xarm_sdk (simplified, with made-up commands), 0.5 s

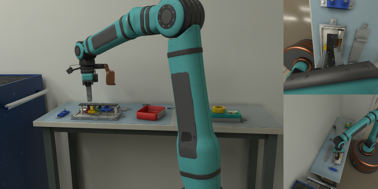R 477 474 92, 0 -1 -100, 97 24 0, 21. Camera -713 104 379, 97 10 -22, 10 -99 -2
arm.set_servo_cartesian([477.1, 473.8, 92.3, -180.0, 0.3, 103.9])
arm.set_gripper_position(165)

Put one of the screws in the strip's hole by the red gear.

arm.set_servo_cartesian([477.4, 508.5, 94.0, -179.8, 0.0, 129.3])
